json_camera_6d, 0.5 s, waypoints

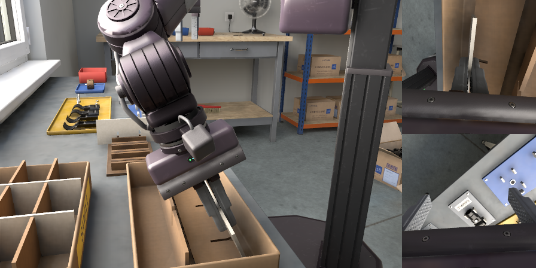R -45 -320 1175, -1 95 32, -39 29 -87, 110. L 30 112 476, 40 86 33, -89 44 -7, 3. Base. Camera 298, 1 -95 -31
{"right": {"position": [-0.045, -0.320, 1.175], "rotation": [0.921, 0.131, -0.368, -0.390, 0.287, -0.875], "gripper": 0.110}, "left": {"position": [0.030, 0.112, 0.476], "rotation": [0.210, 0.269, -0.940, -0.894, 0.443, -0.073], "gripper": 0.003}, "base": [0.000, 0.000, 0.000]}

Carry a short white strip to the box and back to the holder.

{"right": {"position": [-0.045, -0.320, 1.175], "rotation": [0.921, 0.131, -0.368, -0.390, 0.288, -0.874], "gripper": 0.110}, "left": {"position": [0.032, 0.099, 0.471], "rotation": [0.211, 0.275, -0.938, -0.895, 0.440, -0.072], "gripper": 0.000}, "base": [0.000, 0.000, 0.000]}
